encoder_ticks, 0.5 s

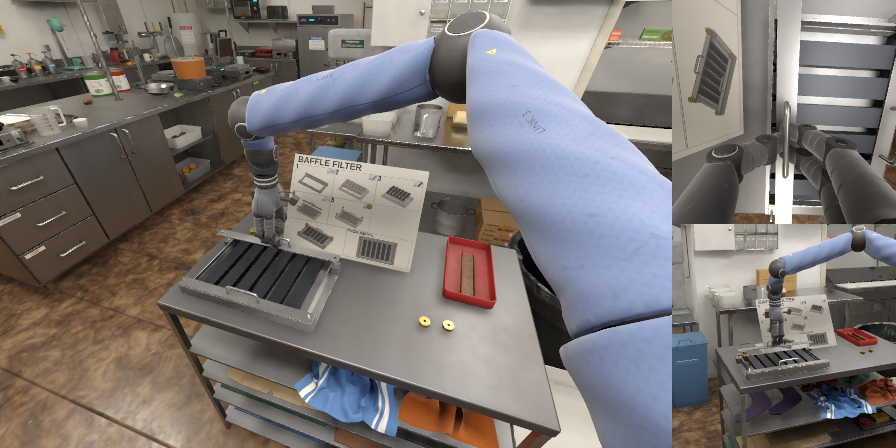R joints 110 9 -116 84 -70 22 12, 838 57 99, -1 0 -100, -88 47 1, 0, tips 0 -5 174, 15 4 176, -15 4 176. Torso joints 652. Head -9 35. Camera 146 -16 634, 80 -12 -58, -15 -99 0
3295,2151,728,2999,1257,2296,2188,0,0,-5,174,15,4,176,-15,4,176,652,1948,2450

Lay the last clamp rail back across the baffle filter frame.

3292,2147,727,2996,1259,2290,2188,0,0,11,164,15,-9,169,-15,-10,169,652,1948,2450
